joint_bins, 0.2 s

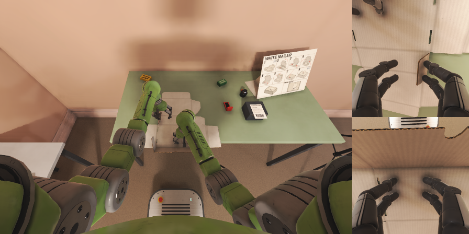R joints -22 -7 34 69 39 -117 -28, 445 -45 18, 1 0 -100, 1 100 0, 52, tips 19 -34 147, 18 34 147, -18 34 147, -18 -35 146. L joints -8 22 32 36 45 -107 -49, 598 80 63, 0 -18 -98, 1 98 -18, 54, tips 19 35 147, 18 -35 147, -18 -35 147, -18 35 147. Torso joints 769. Base. Head 0 57. Camera 99 0 822, 54 0 -84, 0 -100 0

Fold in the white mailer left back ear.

128 128 128 128 128 128 128 111 128 127 127 128 128 128 128 128 128 128 129 129 115 141 113 119 110 142 134 104 128 127 127 128 128 128 128 128 128 128 127 128 128 128 128 128 128 128
